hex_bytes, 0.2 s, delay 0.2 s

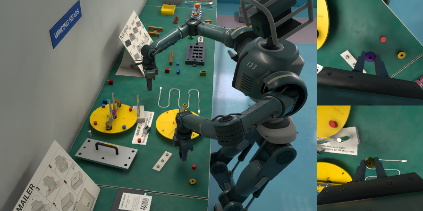R -50 1012 1508, 0 100 -1, -19 1 98, 25. L 105 1072 1056, 0 100 0, 28 0 -96, 26. Base. Camera 1135, 0 60 80, 100 0 0

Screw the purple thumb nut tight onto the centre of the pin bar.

800800800800800800FCA8CF61A7688057F7614FEB800800800
